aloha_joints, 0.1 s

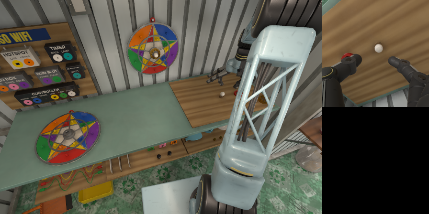R joints 27 29 -7 95 5 56 -97, 644 -358 126, 0 1 -100, 47 88 1, 58, tips 0 -42 176, 30 125 157, 0 39 178, -30 124 157. Torso joints 335. Base. Camera 17 188 724, 65 -13 -75, -19 -98 0
[0.467, 0.514, -0.118, 1.663, 0.083, 0.971, -1.695, 0.38, 0.000, -0.042, 0.176, 0.030, 0.125, 0.157, 0.000, 0.039, 0.178, -0.030, 0.124, 0.157, 0.335, 0.000, 0.000, 0.000]

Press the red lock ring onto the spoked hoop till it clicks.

[0.470, 0.603, -0.228, 1.536, 0.156, 1.015, -1.817, 0.38, 0.000, -0.042, 0.176, 0.030, 0.125, 0.157, 0.000, 0.039, 0.178, -0.030, 0.124, 0.157, 0.334, 0.000, 0.000, 0.000]
